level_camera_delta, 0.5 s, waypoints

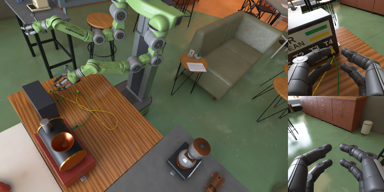R -712 751 1094, -93 38 4, 4 0 100, 15, tips 18 -15 147, 18 15 146, -18 16 146, -18 -16 146. L -398 851 699, -82 46 -35, -29 19 94, 20, tips 18 18 146, 18 -18 147, -18 -18 147, -18 18 146. Base. Camera 942, 15 77 62, 98 -19 0

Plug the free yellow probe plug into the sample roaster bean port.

R500500500500500500500i500501500m500501500r500500500 L559502519511570494500i500500500m500500500r500501500 B500500500
